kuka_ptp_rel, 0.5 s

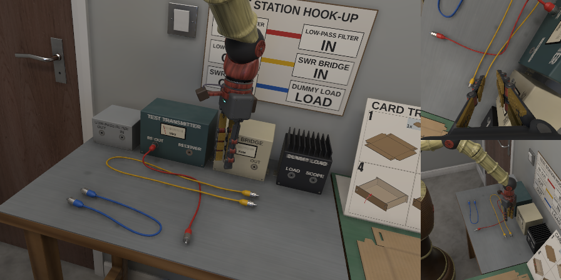R joints 19 41 24 71 1 43 35, 683 -217 98, 0 1 -100, 81 58 1, 29. Torso joints 315. Camera 21 -377 495, 85 27 -46, 35 -93 11

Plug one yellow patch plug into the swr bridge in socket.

PTP_REL {A1 4.23, A2 4.47, A3 -1.15, A4 -4.43, A5 0.49, A6 1.18, A7 22.38}
